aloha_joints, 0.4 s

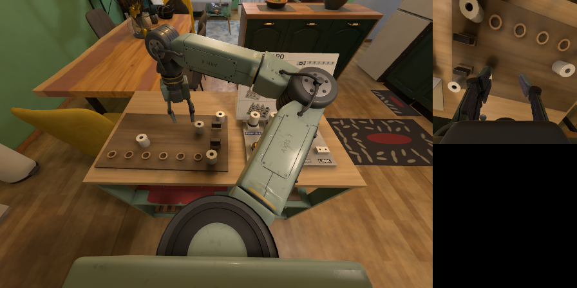R joints 39 105 -76 109 -72 98 59, 651 137 146, 0 -1 -100, -25 97 -1, 56. Torso joints 596. Base. Head 1 53. Camera 230 1 537, 60 1 -80, 1 -100 0
[0.685, 1.829, -1.335, 1.909, -1.249, 1.705, 1.023, 0.47, 0.596, 0.000, 0.000, 0.000, 0.014, 0.932]

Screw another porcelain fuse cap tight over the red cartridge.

[0.400, 1.791, -1.346, 1.822, -1.298, 1.730, 0.448, 0.47, 0.596, 0.000, 0.000, 0.000, 0.014, 0.931]
